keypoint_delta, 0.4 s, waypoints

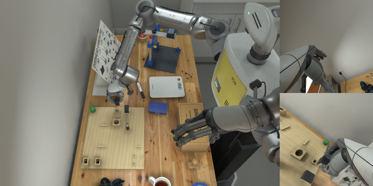R -136 1128 773, 10 99 0, -99 10 3, 20, tips 15 30 134, 25 67 135, 6 66 136, -11 46 60. L 144 570 278, -48 87 -11, 86 49 15, 104, tips 9 10 133, 25 -112 135, 6 -113 135, -11 -113 131. Base. Camera 1229, 0 81 59, 100 0 0

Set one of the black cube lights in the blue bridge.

R549407603489500496518498498t501530489i498484494m499484493r500500500 L500500501501499500501499500 B500500500
